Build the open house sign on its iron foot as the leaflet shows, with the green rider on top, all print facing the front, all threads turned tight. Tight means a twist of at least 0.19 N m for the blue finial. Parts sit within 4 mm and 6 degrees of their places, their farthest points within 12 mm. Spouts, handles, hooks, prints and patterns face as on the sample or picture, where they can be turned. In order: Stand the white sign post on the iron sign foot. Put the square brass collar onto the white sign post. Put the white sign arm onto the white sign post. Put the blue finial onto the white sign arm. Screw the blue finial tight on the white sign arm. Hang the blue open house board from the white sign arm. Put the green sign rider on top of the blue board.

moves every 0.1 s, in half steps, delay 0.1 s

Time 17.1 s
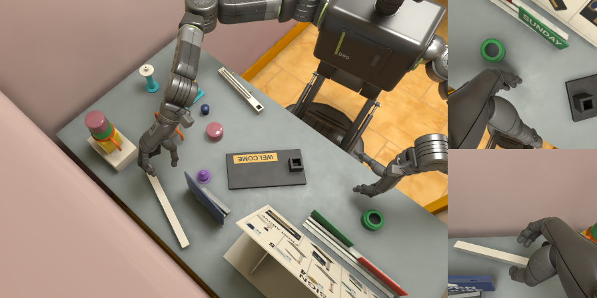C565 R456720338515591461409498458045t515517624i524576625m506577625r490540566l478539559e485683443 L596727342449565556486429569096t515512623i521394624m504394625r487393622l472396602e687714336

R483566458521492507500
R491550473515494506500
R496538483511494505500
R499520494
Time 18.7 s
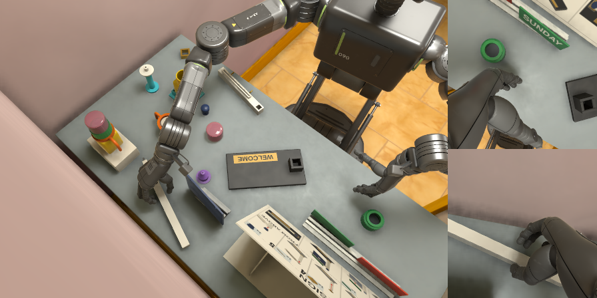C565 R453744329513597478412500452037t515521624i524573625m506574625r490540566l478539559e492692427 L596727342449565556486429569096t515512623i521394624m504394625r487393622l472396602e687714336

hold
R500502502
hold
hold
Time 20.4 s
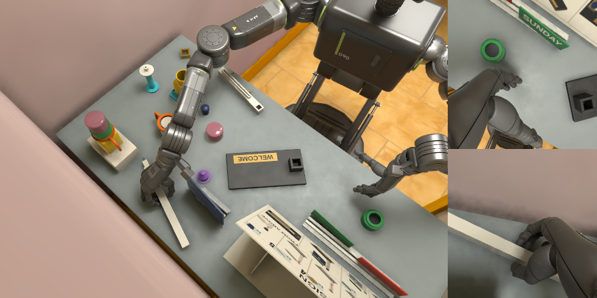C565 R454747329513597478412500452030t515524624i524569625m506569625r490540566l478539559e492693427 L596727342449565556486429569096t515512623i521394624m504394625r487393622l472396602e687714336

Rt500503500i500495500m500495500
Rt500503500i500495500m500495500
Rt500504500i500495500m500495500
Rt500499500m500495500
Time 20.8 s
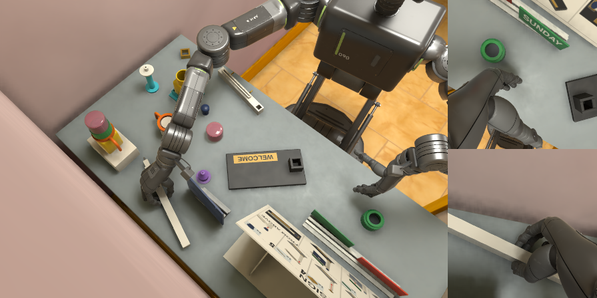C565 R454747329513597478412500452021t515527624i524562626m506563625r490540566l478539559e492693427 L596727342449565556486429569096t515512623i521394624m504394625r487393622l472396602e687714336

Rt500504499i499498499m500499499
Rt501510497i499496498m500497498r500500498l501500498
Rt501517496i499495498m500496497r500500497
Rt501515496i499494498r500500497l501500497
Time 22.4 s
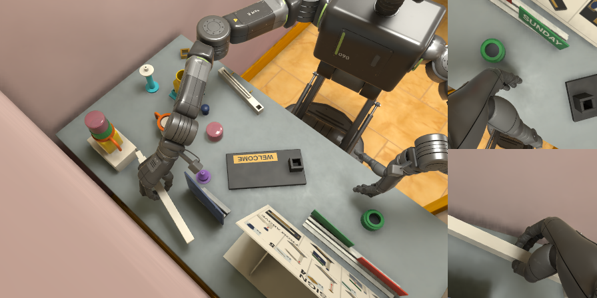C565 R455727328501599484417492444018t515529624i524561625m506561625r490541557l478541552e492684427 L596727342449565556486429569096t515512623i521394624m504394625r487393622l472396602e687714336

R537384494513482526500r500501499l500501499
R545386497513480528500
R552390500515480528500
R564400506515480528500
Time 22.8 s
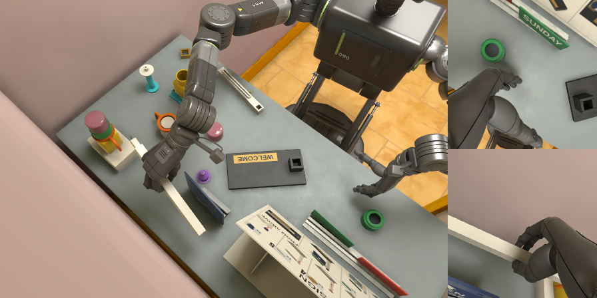C565 R462705327485598491427483434018t515529624i524561625m506561625r490542556l478542551e495672426 L596727342449565556486429569096t515512623i521394624m504394625r487393622l472396602e687714336

R575412511514480530500
R584430518514478530500
R592444523516478530500
R599462528516478530500
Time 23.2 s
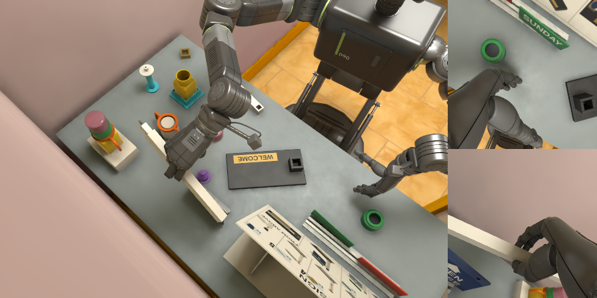C565 R479687330463593498444477421018t515529624i524561625m506561625r490542556l478542551e498659428 L596727342449565556486429569096t515512623i521394624m504394625r487393622l472396602e687714336

R607476533516478530500e515458508
R610488538516478530500
R614496540518478530500
R614502542517480528500
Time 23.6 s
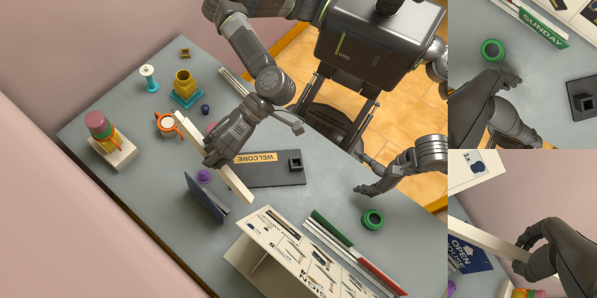C565 R499684336444583501462476411018t515529624i524561625m506561625r490542556l478542551e501651430 L596727342449565556486429569096t515512623i521394624m504394625r487393622l472396602e687714336

R616506542517482528500
R614508540516482530500
R616506538516482532500
R616506538518484532500
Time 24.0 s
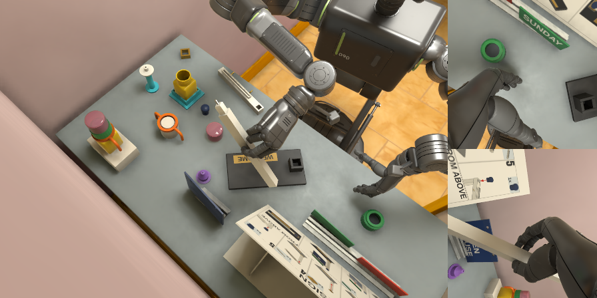C565 R518685343430571501476479405018t515529624i524561625m506561625r490542556l478542551e506647427 L596727342449565556486429569096t515512623i521394624m504394625r487393622l472396602e687714336

R614504536516484534500
R608506535516486534500
R603510533516486534500
R595514532516486534500e592470459
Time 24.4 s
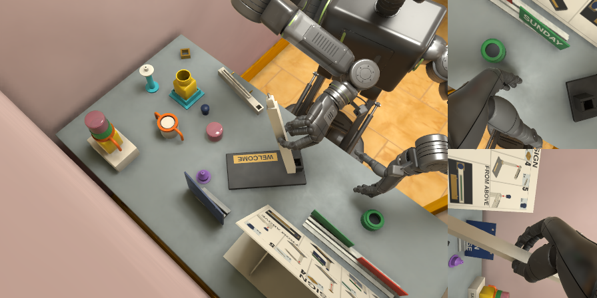C565 R542686350414550500492486401018t515529624i524561625m506561625r490542556l478542551e523639417 L596727342449565556486429569096t515512623i521394624m504394625r487393622l472396602e687714336

R585520529516486534500e586486458
R568526522512486530500e562512455
R548532516511488526500e536536452
R527530511510492519500e519536462
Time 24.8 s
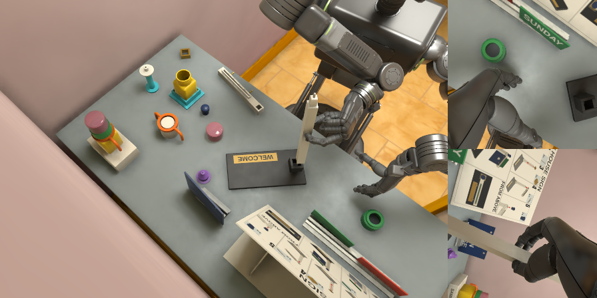C565 R556690354405531495504495400018t515529624i524561625m506561625r490542556l478542551e536639408 L596727342449565556486429569096t515512623i521394624m504394625r487393622l472396602e687714336

R513528508506494513500e509530473
R505518505503496506500e504520484
hold
hold
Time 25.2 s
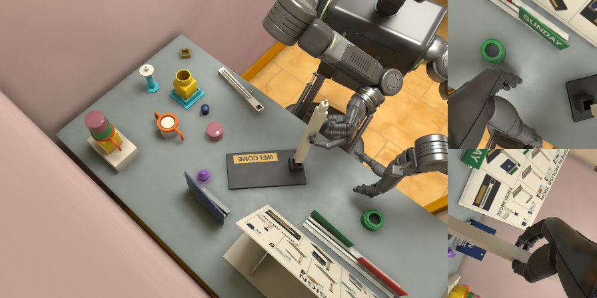C565 R558694355404526493507498400018t515529624i524561625m506561625r490542556l478542551e537644405 L596727342449565556486429569096t515512623i521394624m504394625r487393622l472396602e687714336

R498498504500500500500
hold
R500502502
R500510502e493516491
R502516502502498498500e492526487
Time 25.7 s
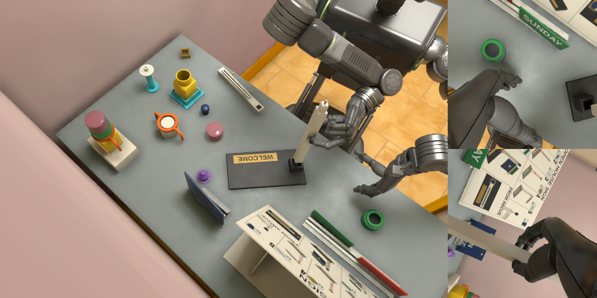C565 R558695355404525493507499400018t515529624i524561625m506561625r490542556l478542551e537645404 L596727342449565556486429569096t515512623i521394624m504394625r487393622l472396602e687714336

R500516502e487526488
R500510502e493518491
R500508502
R500510502
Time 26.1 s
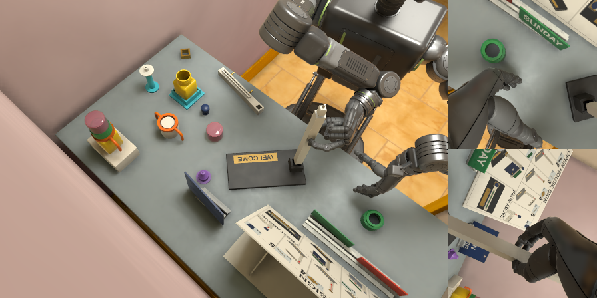C565 R558698355404526492508500400018t515529624i524561625m506561625r490542556l478542551e535648402 L596727342449565556486429569096t515512623i521394624m504394625r487393622l472396602e687714336

R500518502
R500520504
R500512504
hold
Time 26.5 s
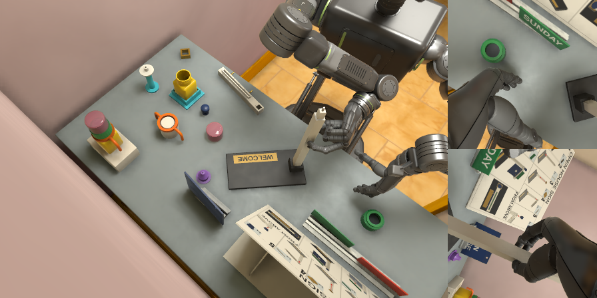C565 R558701355404526492508499400018t515529624i524561625m506561625r490542556l478542551e536650401 L596727342449565556486429569096t515512623i521394624m504394625r487393622l472396602e687714336

Rt503513497r500501499
hold
Rt503515496i499492498m500493497r500501500
R500510502t504524492i498488496m499488495l501499501
R500522502t504529488i498485494m499486493
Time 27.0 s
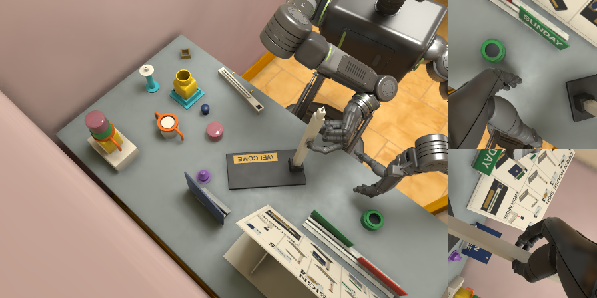C565 R558701355404526492508499400018t515529624i524561625m506561625r490543556l478542551e536650401 L596727342449565556486429569096t515512623i521394624m504394625r487393622l472396602e687714336

R500532502t505531488i497484494m499485493
R498534502502500498500
R500532504l500501499
R500526504
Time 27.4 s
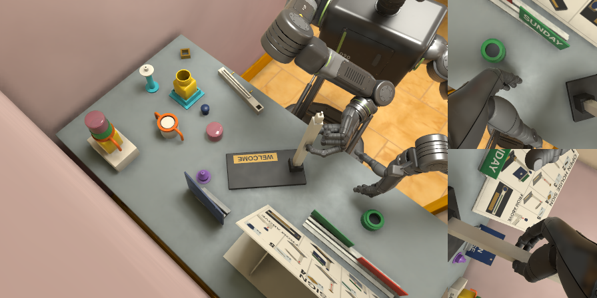C565 R558707355404526492508500400017t514529624i523560625m505561625r490543556l479541551e537653399 L596727342449565556486429569096t515512623i521394624m504394625r487393622l472396602e687714336

R500516504
hold
hold
R500498502
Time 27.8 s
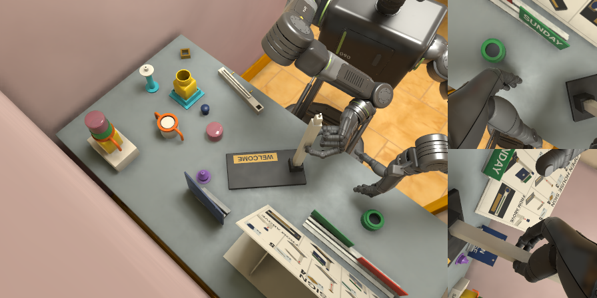C565 R558708355404526492508499400017t513529624i522560625m505561625r490543556l478542551e537654398 L596727342449565556486429569096t515512623i521394624m504394625r487393622l472396602e687714336

R500490502
R498488504
hold
R500492504498500500500
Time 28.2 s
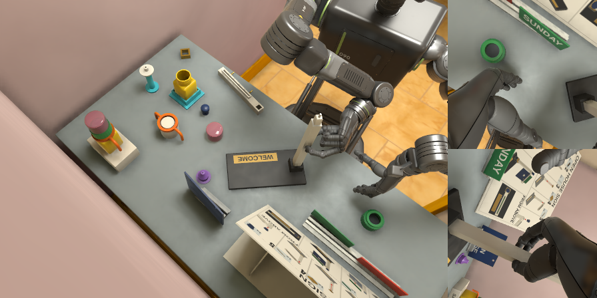C565 R558708355404527492508501400017t515529624i523561625m505561625r490543556l478542551e537653399 L596727342449565556486429569096t515512623i521394624m504394625r487393622l472396602e687714336

hold
hold
R500500502t502516495i499492497m500493497 L502492496504506500500
R500502502t501500500i500499500m500499500 L507486489510512503500
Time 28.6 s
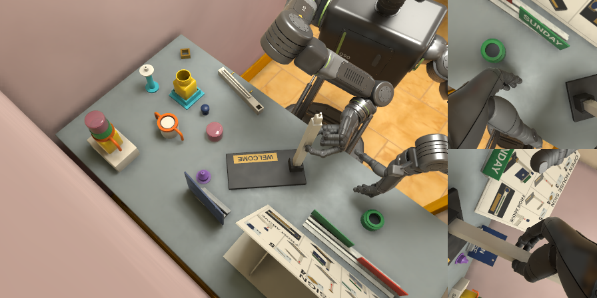C565 R558707355404527492508500400017t515529624i523561625m505561625r490543556l478542551e537653399 L596727342449565556486429569096t515512623i521394624m504394625r487393622l472396602e687714336

Rt500499500i500501500m500501500 L514476482515520506500
R504500502t501499500i500502500m500502500 L519466476519524506500
R514498504t501499500i500502500m500502500 L520450468522528505500e497472488
R528496505t501498500i500503500m500503500e531492494 L519438464522528501500e488452480
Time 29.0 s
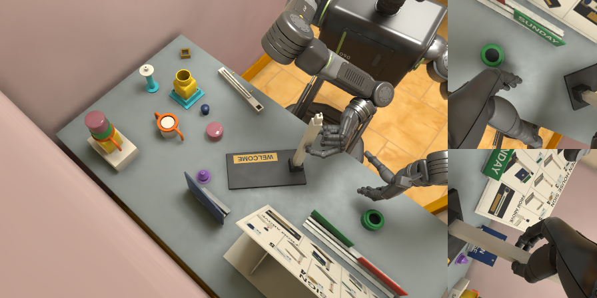C565 R559708355404527492508500400021t515526624i523563626m505563625r490543556l478542551e537653399 L600721338455556570498421562096t515512623i521394624m504394625r487393622l472396602e688713336

R545492508t500493500i500509500m500508500r500498503l500498503e551482492 L518436466520526498500e483446478
R561488515502500496500t500490500i500513500m501512500r500497504e561474495 L516442472516522498500e480452481
R553488541512498487500t500493500m501510500r500498507l501498506e532478504 L510458481512516497500e482466486
R532488568521496480500i501505500m501506500l500500504e490478515 L506468487508510499500e485476490
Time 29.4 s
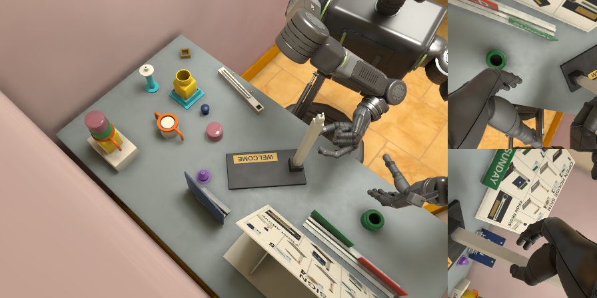C565 R568706356404529492508501400039t515519624i523574626m506573625r490541559l478540553e545651398 L604710332468546583507414551096t515512623i521394624m504394625r487393622l472396602e685704332

R484490585525494475500r500500504l500500502 L501482494504506499500e493488495
R441494585525494475500r500500502l500500502
R405496569521494480500r500500502e384466576
R389498549514494486500r500500502e395446602
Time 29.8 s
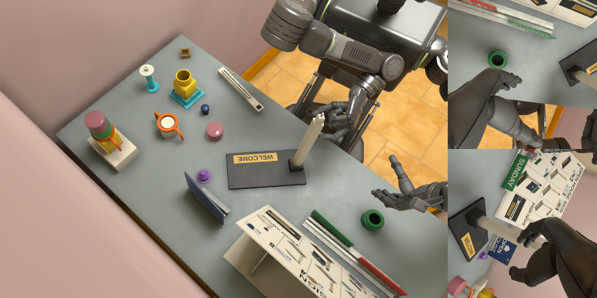C565 R561706373411545494515517403044t515517624i524576626m506576625r490540565l478540558e530646407 L604707330472544585508412548096t515512623i521394624m504394625r487393622l472396602e683701331

R382494522505494495500l500500501e402456607
R385494498498494500500
R387496470489494505500
R393498451485494506500 L498498502
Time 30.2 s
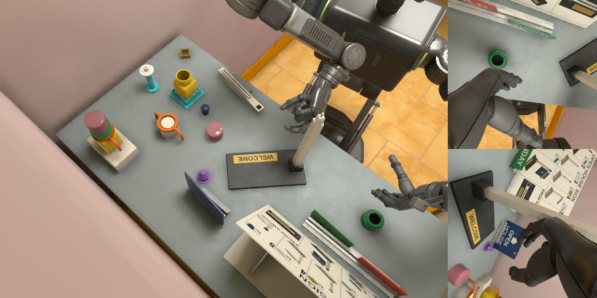C565 R539705373412547490519516403044t515517624i524576626m506576625r490540566l478540559e511641426 L604707331472544585508412548096t515512623i521394624m504394625r487393622l472396602e683701331

R417500441483494506500l501499501
R443500443483494504500
R468500450486496502500
R483498462490498501500
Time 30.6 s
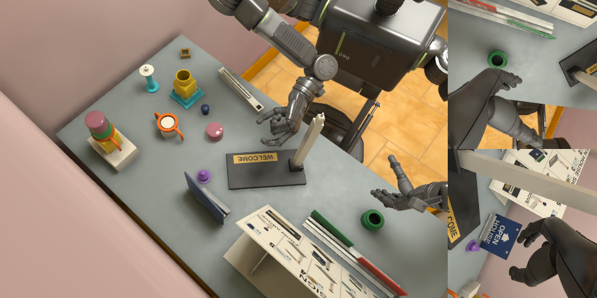C565 R526706361411543483522507403044t515517624i524576626m506576625r490540566l479539560e504646430 L604707331472544585508412548096t515512623i521394624m504394625r487393622l472396602e683701331

R493498479
R499498494496498500500
hold
R500498504
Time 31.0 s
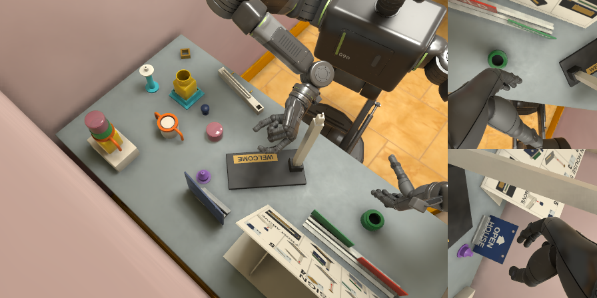C565 R525705358411542481523504403044t515517624i524576626m506576625r490540566l479539560e503647430 L604707331472544585508412548096t515512623i521394624m504394625r487393622l472396602e683701331

hold
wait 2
R498500504 L498498502
hold
hold
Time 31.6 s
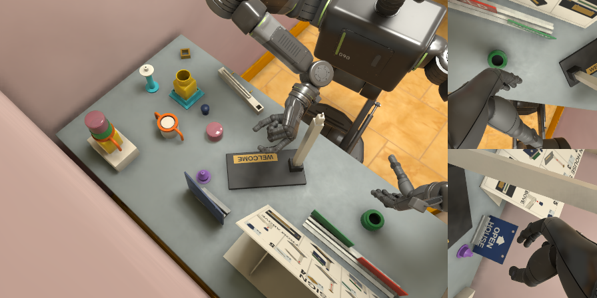C565 R525706358411542481523504403044t515517624i524576626m506576625r490540566l479539560e503647430 L604707330472544585508412548096t515512623i521394624m504394625r487393622l472396602e683701331

L500498504
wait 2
R500492504 L500494504
R501482504e506484503 L500484504498500500500e498490502
R501468504e509468505 L500468504e495476505
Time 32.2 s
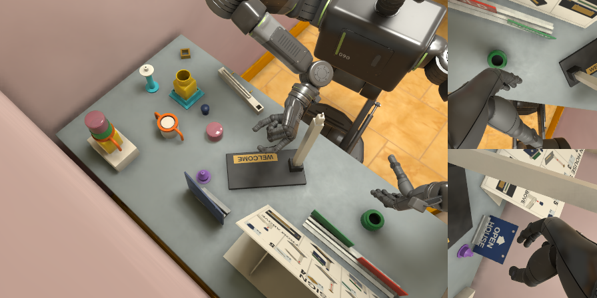C565 R525706358411542481523504403044t515517624i524576626m506576625r490540566l479539560e503647430 L604707331472544585508412548096t515512623i521394624m504394625r487393622l472396602e683701331

R501456504e511454507 L501454504e495462509
R500448504e511448511 L501446504e495454509
R500440504e512444516 L500440504e491450509
R498440502e510444513 L498440502e491450507
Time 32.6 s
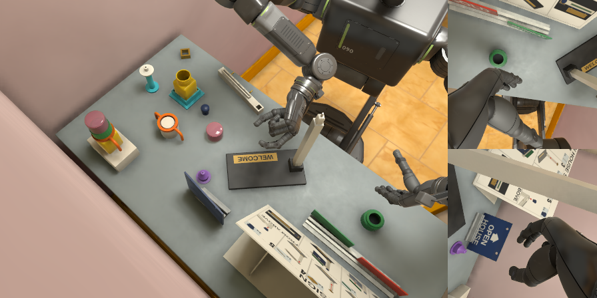C565 R525698359411542481523504403044t515517624i524576626m506576625r490540566l479539560e505639432 L604699331472545585508413548096t515512623i521394624m504394625r487393622l472396602e682694332

R498444502500500500500e511446511 L498444502e493450507
R498454502e509452507 L500454502e497454508
R500456504e507454505 L500456504e497458508
R500454502e507454505 L500454502e497456508
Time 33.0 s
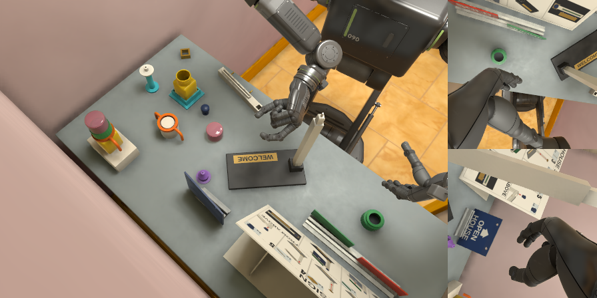C565 R525687358411542481523504403044t515517624i524576626m506576625r490540566l479539560e507628435 L604689331472545585508413548096t515512623i521394624m504394625r487393622l472396602e680684334

R500452502e507452505 L498450502e497454508
R500454502e507452505 L498454502e497454506
R500454504e505454505 L498454504e497458506
R500454504e505454505 L500454502e495458505
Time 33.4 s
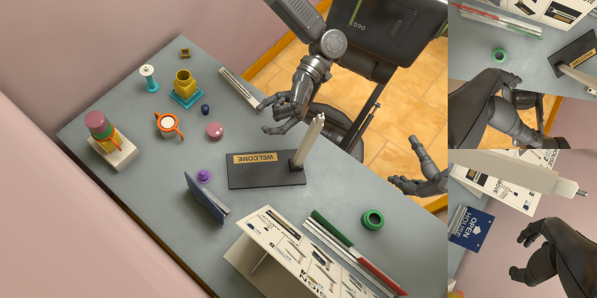C565 R525678358411542481523504403044t515517624i524576626m506576625r490540566l479539560e508619436 L604680331472545585508413548096t515512623i521394624m504394625r487393622l472396602e680675335

R498456502e504454502 L500454502e495458505
R498454502e504452502 L500452502e497456506
R498454502e504452500 L500454504e496456503
R500458502e504454499 L498458504e498460504
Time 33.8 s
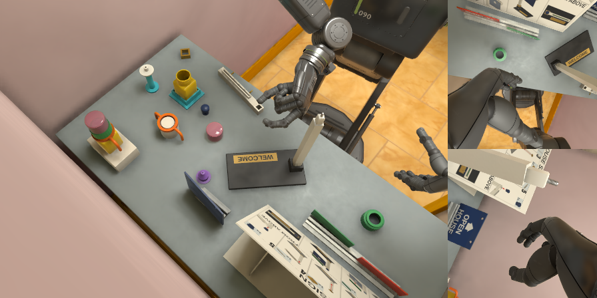C565 R525668358411542481523504403044t515517624i524576626m506576625r490540566l479539560e510607437 L604670331472545585508413548096t515512623i521394624m504394625r487393622l472396602e679665336

R500470502e502464496 L498470502e498470504
Re500480496
L500494502
hold
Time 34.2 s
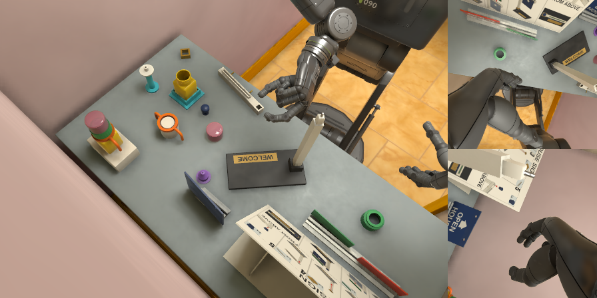C565 R525664358411542481523504403044t515517624i524576626m506576625r490540566l479539560e510602436 L604665330472545585508413548096t515512623i521394624m504394625r487393622l472396602e678661337

R500496504500500500500
hold
hold
R500496504 L500496504 B500500498
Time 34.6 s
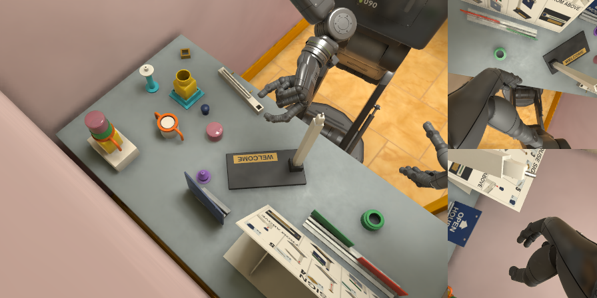C565 R525664358411542481523504403044t515517624i524576626m506576625r490540566l479539560e510603436 L604665330472545585508413548096t515512623i521394624m504394625r487393622l472396602e678661337

B500500487
B500500469
B500500451
B500500441
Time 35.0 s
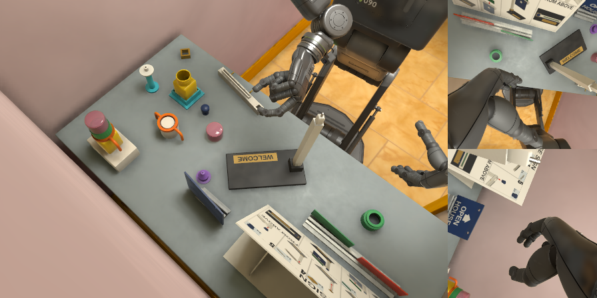C565 R518664366410542488515504401044t515517624i524576626m506576625r490540566l479539560e509603445 L595665332479545587512413548096t515512623i521394624m504394625r487393622l472396602e669660332

B500500439
B500500446
B500500459
B500500477
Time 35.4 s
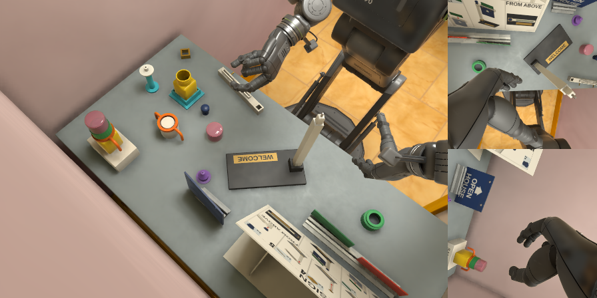C565 R506664382409542502499504400044t515517624i524576626m506576625r490540566l479539560e510602462 L576665337493545589519413545096t515512623i521394624m504394625r487393622l472396602e650660325

hold
hold
hold
hold
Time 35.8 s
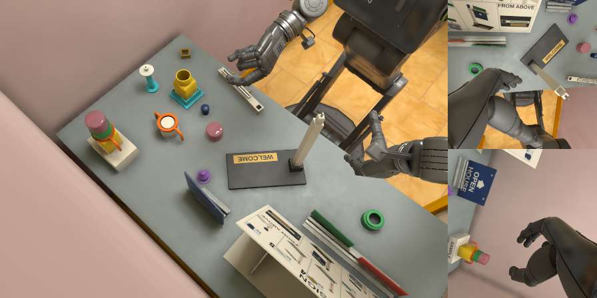C565 R505664384409542504498504400044t515517624i524576626m506576625r490540566l479539560e510602463 L575665337494545589520413545096t515512623i521394624m504394625r487393622l472396602e649660325

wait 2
Rt500499500i500502500m500499499
Rt500492501i498510501m499487493
Rt500482501i495520501m499472476
Rt500475499i493524498m500472462
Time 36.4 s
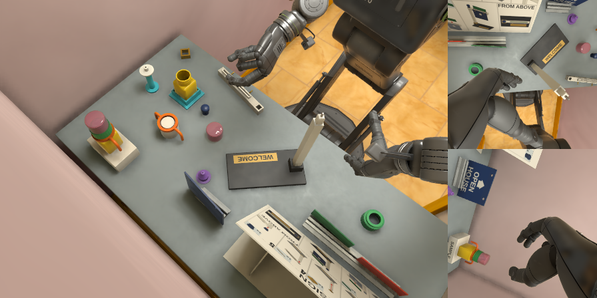C565 R505664384409542504498504400048t515512625i523583627m506568621r490540566l479539560e510602463 L575665337494545589520413545096t515512623i521394624m504394625r487393622l472396602e649660325

Rt500479498i494518497m501483461
Ri496510497m501494478
Rm501497491
Rm500500495
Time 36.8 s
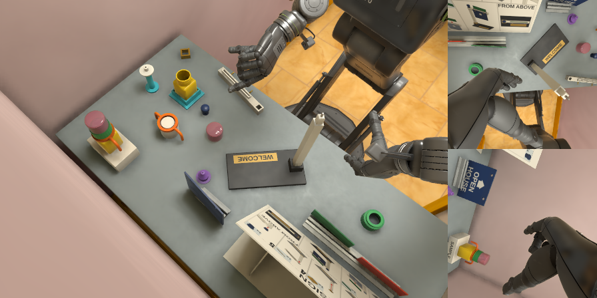C565 R505664384409542504498504400071t515489623i516606624m506544579r490540566l479539560e510602463 L575665337494545589520413545096t515512623i521394624m504394625r487393622l472396602e649660325

Rt500502500i500499500
R497500510496504500500t500510501i500494502m500501497
R492502517490510499500t500515501i500489502
R484508530484516496500t500515501i500485501
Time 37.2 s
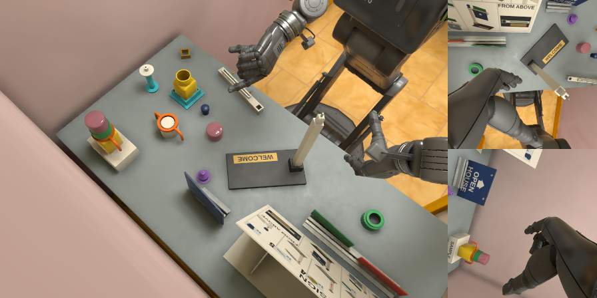C565 R505664384409542504497503400067t515492624i515604624m506544575r490540566l479539560e510603463 L575665337494545589520413545096t515512623i521394624m504394625r487393622l472396602e649660325

R477512543477524493500t500513500i500488500
R472516551473528493500t500506500i500490500
R471518553473530493500t500506500i500497500
R469520553473532493500t500516499i500487500m500500498r500500498l500501498
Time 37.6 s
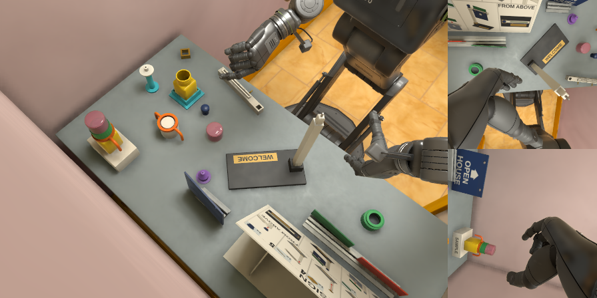C565 R501666391412547511483490402042t515509624i515588626m506544574r490540566l479539560e507606466 L575665337494545589520413545096t515512623i521394624m504394625r487393622l472396602e649660325

R469522553473532493500t500502500i500497500m500499500r499500500l500501500
R469524553473530493500t500509499i500489499m500500499r500500499l500500499
R467524552473530493500t500493500i500503499m500500501r500500501l500499501
R467526552473532493500i500504500
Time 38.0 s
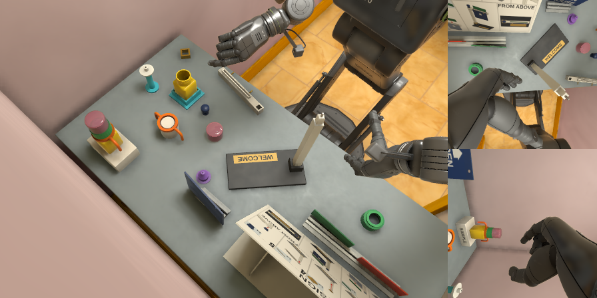C565 R495672402419555520460472413027t515518624i515577625m506544573r490540565l479539559e502614472 L575665337494545589520413545096t515512623i521394624m504394625r487393622l472396602e649660325

R465528552473532491500
R465530552473530491500
R465530554473530493500
R465534554473530493500
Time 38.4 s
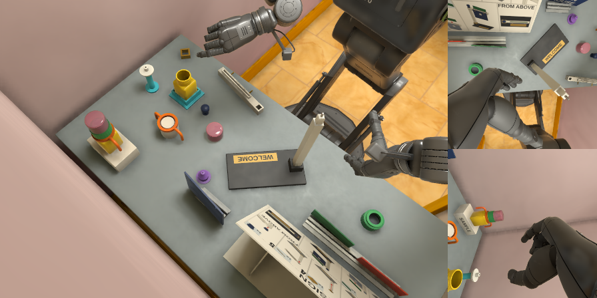C565 R489677411426563524443462427037t515512624i515583626m506544574r490540566l478539559e499619476 L575665337494545589520413545096t515512623i521394624m504394625r487393622l472396602e649660325

R463534554473532493500
R463536552473532491500
R465538552473532491500
R465540552473530493500
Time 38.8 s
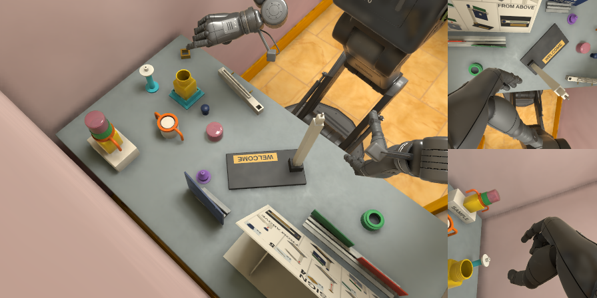C565 R482685421436572526428454449037t515511624i515583626m506544574r490540566l478539559e497626484 L575665337494545589520413545096t515512623i521394624m504394625r487393622l472396602e649660325

R465542552473530493500
R465542552473530493500
R465544552473530493500
R468544550472530495500
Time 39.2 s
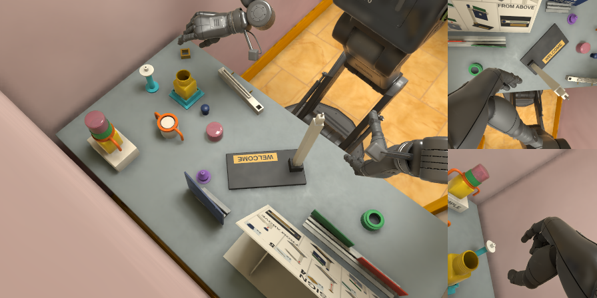C565 R475694431445580524417451474037t515511624i515583626m506544574r490540566l478539559e496634493 L575665337494545589520413545096t515512623i521394624m504394625r487393622l472396602e649660325

R470544551470532494500
R472544549472532497500
R474544549472530497500
R476544547472530499500
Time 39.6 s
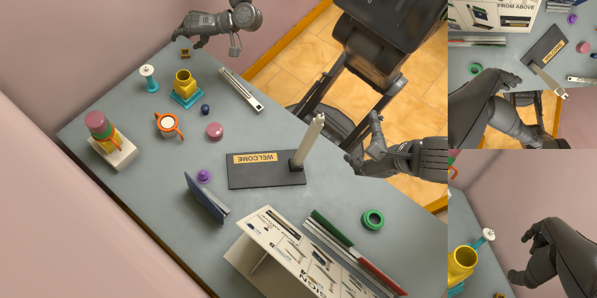C565 R469703441453586519412452502037t515511624i515583626m506544574r490540566l478539559e496640500 L575665337494545589520413545096t515512623i521394624m504394625r487393622l472396602e649660325

R478542546472532499500
R482540544474532501500
R487538543473532503500
R493536541473532505500
